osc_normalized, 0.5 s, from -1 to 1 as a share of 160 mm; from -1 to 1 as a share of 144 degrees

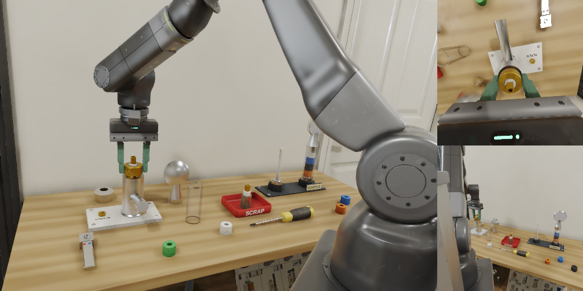R 639 -44 137, 0 0 -100, 63 78 0, 46. Base. Camera 91 495 415, 48 -84 -26, -85 -51 8

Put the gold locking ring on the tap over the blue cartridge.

[0.014, 0.001, -0.002, 0.001, 0.000, -0.435, 0.35, 0.000, 0.000, 0.000]
